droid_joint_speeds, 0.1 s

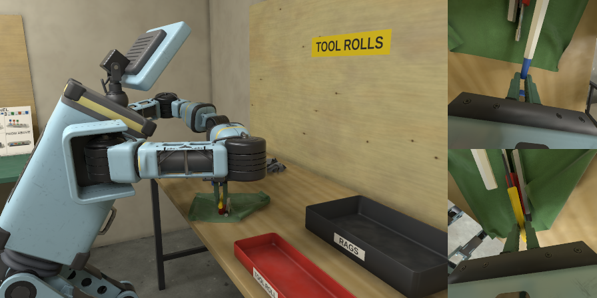R joints 123 35 -93 119 90 -87 22, 424 -112 58, 0 0 -100, 89 -46 0, 14. L joints 132 27 -104 101 98 -79 -46, 502 97 62, -1 0 -100, -88 47 0, 11. Torso joints 343. Base. Camera 11 -1136 501, 37 90 -24, 92 -39 -2

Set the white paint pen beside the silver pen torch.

[-0.09, -0.13, -0.02, -0.16, -0.07, 0.08, -0.03, 0.91, -0.02, 0.11, 0.00, -0.07, -0.01, -0.02, -0.18, 0.93, 0.002, 0.000, 0.000, 0.00]
